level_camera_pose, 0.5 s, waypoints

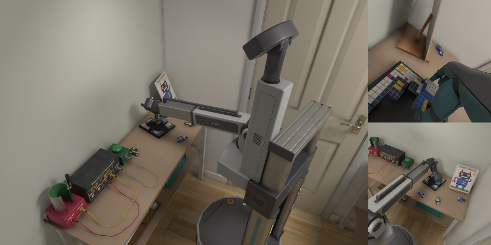R -158 1177 1529, 0 100 0, 63 0 78, 42, tips 15 5 122, 16 91 122, 7 33 71, -8 28 65, -17 31 57. Base. Camera 1227, 0 62 79, 100 -1 0
R461794632500600500563500578042t500500500i500500500m500500500r500500500l500500500 B500500500

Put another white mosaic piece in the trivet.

R460796632501600500564499576027t501521498i501480501m500500501l500500501
